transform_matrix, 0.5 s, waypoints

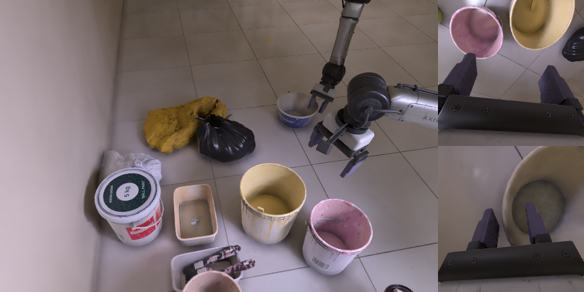R 122 -230 84, 39 45 -80, 92 -28 28, 42. L 299 362 420, 13 -3 -99, 53 -84 10, 94. Base. Camera 570 850 953, -1 -70 -71, -100 2 0
right matrix: 0.101 0.917 0.386 0.122 0.845 -0.284 0.453 -0.230 0.525 0.280 -0.804 0.084; gripper: 0.042
left matrix: 0.836 0.532 0.135 0.299 0.540 -0.841 -0.028 0.362 0.099 0.096 -0.990 0.420; gripper: 0.094
base: 0.000 0.000 0.000

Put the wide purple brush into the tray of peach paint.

right matrix: 0.101 0.917 0.385 0.116 0.845 -0.284 0.453 -0.239 0.525 0.280 -0.804 0.278
left matrix: 0.836 0.532 0.135 0.298 0.540 -0.841 -0.028 0.361 0.098 0.096 -0.991 0.419
